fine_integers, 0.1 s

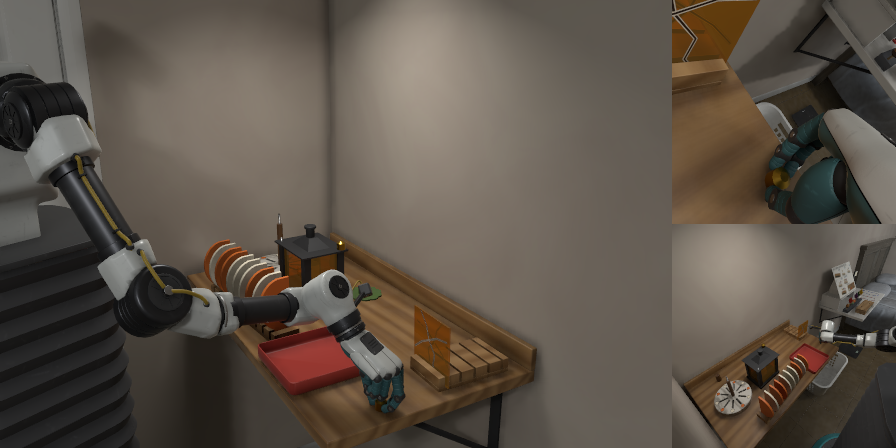R 354 -587 17, 0 0 -100, 10 -100 0, 14, tips 15 31 124, 24 59 125, 6 60 125, -10 40 58, -22 41 53. Base. Camera -452 -1153 666, 73 61 -30, 64 -77 -1
35418,-58738,1657,31375,1554,54,1386,1509,3058,12414,2370,5901,12543,592,5987,12490,-1010,4031,5842,-2160,4053,5316,0,0,0

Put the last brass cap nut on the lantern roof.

35439,-58738,1584,31375,1553,56,32,1611,3906,12196,2248,5396,12364,590,5596,12400,-1012,4106,5692,-2143,4097,5176,-23,-6,-2
